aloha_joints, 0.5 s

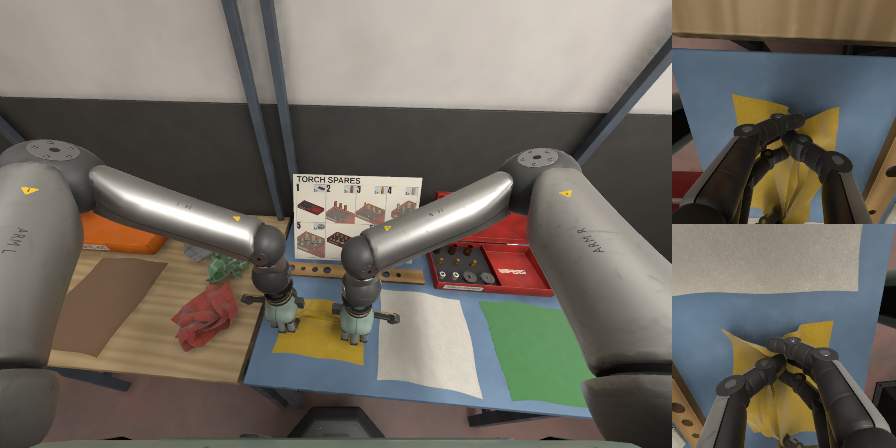R joints 96 15 -117 122 -66 -8 21, 358 -48 46, 0 0 -100, -99 12 0, 0, tips 0 -7 144, 23 -9 140, 0 11 147, -23 -2 145. L joints 101 27 -124 125 -61 -8 -4, 384 130 48, 1 0 -100, 99 -12 1, 0, tips 0 7 144, 23 12 140, 0 -10 148, -23 2 143. Torso joints 793. Base. Head 0 45. Camera 137 1 672, 70 0 -71, 0 -100 0
[1.759, 0.477, -2.165, 2.180, -1.061, -0.148, -0.075, 0.00, 0.000, 0.007, 0.144, 0.023, 0.012, 0.140, 0.000, -0.010, 0.148, -0.023, 0.002, 0.143, 1.668, 0.256, -2.035, 2.127, -1.146, -0.148, 0.367, 0.00, 0.000, -0.007, 0.144, 0.023, -0.009, 0.140, 0.000, 0.011, 0.147, -0.023, -0.002, 0.145, 0.793, 0.000, 0.000, 0.000, 0.000, 0.785]

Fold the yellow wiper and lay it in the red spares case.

[1.856, 0.509, -2.100, 2.263, -1.125, -0.054, -0.012, 0.00, 0.000, -0.018, 0.128, 0.023, 0.013, 0.139, 0.000, 0.011, 0.139, -0.023, 0.011, 0.139, 1.753, 0.275, -1.953, 2.191, -1.207, -0.038, 0.425, 0.00, 0.000, 0.020, 0.127, 0.023, -0.010, 0.139, 0.000, -0.008, 0.139, -0.023, -0.015, 0.139, 0.793, 0.000, 0.000, 0.000, 0.000, 0.785]
